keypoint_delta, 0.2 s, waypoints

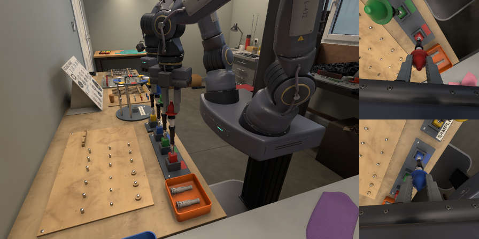R -87 230 727, 0 100 0, 61 0 79, 24. L -25 230 538, 0 100 0, 92 0 -38, 24. Base. Camera 1230, 0 45 89, 100 0 0

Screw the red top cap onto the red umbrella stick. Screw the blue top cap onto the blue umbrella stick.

R500500500505499509495499492 L500500500491499504509499496 B500500500
